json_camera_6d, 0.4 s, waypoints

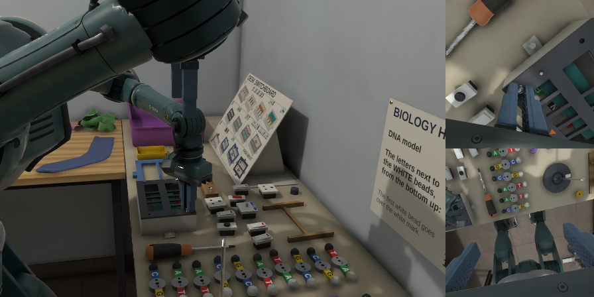R -64 -80 698, -4 93 35, 24 35 -91, 110. L -84 137 1038, -3 94 34, -77 -25 59, 8. Base. Camera 562, 4 -94 -35
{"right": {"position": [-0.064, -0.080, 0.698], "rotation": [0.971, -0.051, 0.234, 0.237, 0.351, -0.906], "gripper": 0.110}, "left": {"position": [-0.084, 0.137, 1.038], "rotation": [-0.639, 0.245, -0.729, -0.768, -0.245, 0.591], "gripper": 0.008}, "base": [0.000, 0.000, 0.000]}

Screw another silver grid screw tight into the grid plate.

{"right": {"position": [-0.065, -0.080, 0.697], "rotation": [0.971, -0.051, 0.234, 0.237, 0.351, -0.906], "gripper": 0.110}, "left": {"position": [-0.085, 0.140, 1.036], "rotation": [-0.996, -0.071, 0.051, 0.072, -0.341, 0.937], "gripper": 0.000}, "base": [0.000, 0.000, 0.000]}
